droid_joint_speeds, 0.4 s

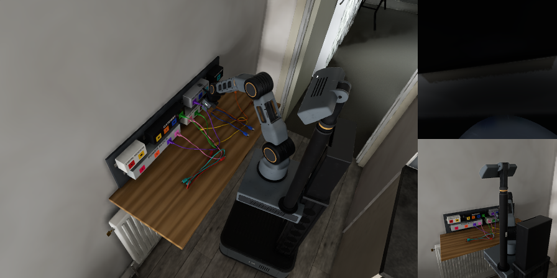R joints 29 29 103 20 26 -37, 537 -234 980, 42 -6 -91, -15 -99 0, 11. Torso joints 528. Base. Camera 35 859 2099, 26 -59 -76, -92 -40 0

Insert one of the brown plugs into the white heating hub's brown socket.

[0.01, -0.03, 0.03, -0.02, 0.01, 0.01, 1.00, 0.000, 0.000, 0.000, 0.000]
